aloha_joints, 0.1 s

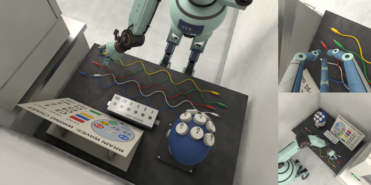R joints 22 43 103 -79 33 -39, 459 -347 82, 7 -64 -77, 4 77 -63, 19, tips 0 -17 146, 15 8 146, -15 8 147. Torso joints 287. Base. Camera 897 37 839, -39 -17 -91, -39 92 -1
[0.380, 0.752, 1.800, -1.384, 0.570, -0.674, 0.13, 0.000, -0.017, 0.146, 0.015, 0.008, 0.146, -0.015, 0.008, 0.147, 0.287, 0.000, 0.000, 0.000]

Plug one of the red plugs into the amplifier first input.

[0.387, 0.766, 1.850, -1.612, 0.558, -0.616, 0.13, 0.000, -0.018, 0.146, 0.015, 0.009, 0.146, -0.015, 0.009, 0.147, 0.287, 0.000, 0.000, 0.000]
